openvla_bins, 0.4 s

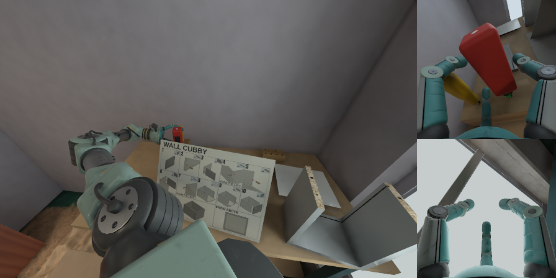R 481 610 276, 66 66 37, 7 -54 84, 50, tips 0 -33 147, 29 17 147, -28 16 147. L -152 -3 736, 99 14 9, 1 52 -85, 84, tips 0 58 147, 40 -23 146, -40 -24 146. Base. Head 57 36. Camera 1386, 0 -81 -59

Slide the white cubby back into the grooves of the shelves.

128 128 128 128 128 128 90 128 128 128 128 128 128 128 128 128 128 129 126 128 128 128 141 128 121 128 128 128 128 128 128 128 128 128 128 128 128
